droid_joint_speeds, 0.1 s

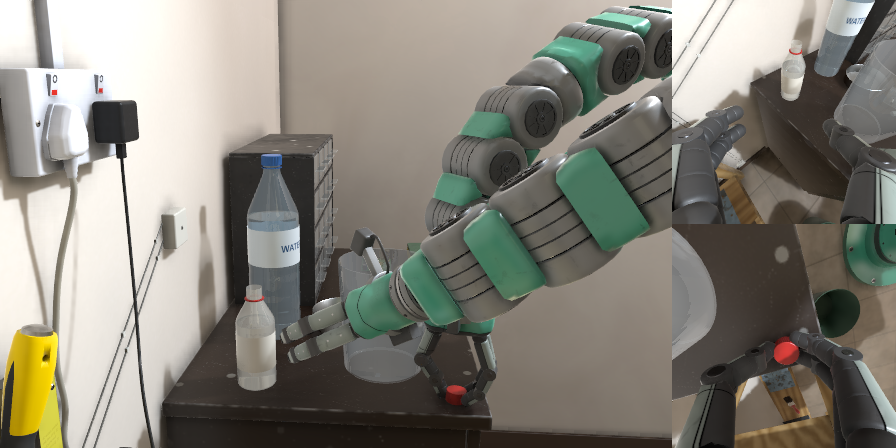R joints 0 20 -13 15 15 19 -137, 709 -36 18, 0 0 -100, -88 48 0, 16, tips 0 -17 145, 12 14 146, -12 18 145. L joints 13 21 -7 14 80 16 -16, 892 37 145, 47 -69 -55, -83 -56 0, 88, tips 0 53 146, 12 -52 147, -12 -51 147. Camera 973 695 435, -13 -96 -23, -99 13 0

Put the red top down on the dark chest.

[0.00, 0.00, 0.00, 0.00, 0.00, 0.00, 0.00, 0.99, 0.000, -0.130, 0.070, 0.000, 0.090, 0.040, 0.000, 0.110, 0.060, 0.00, 0.00, 0.00, 0.00, 0.00, 0.00, 0.00, 0.30, 0.000, 0.000, 0.000, 0.000, 0.000, 0.000, 0.000, 0.000, 0.000]
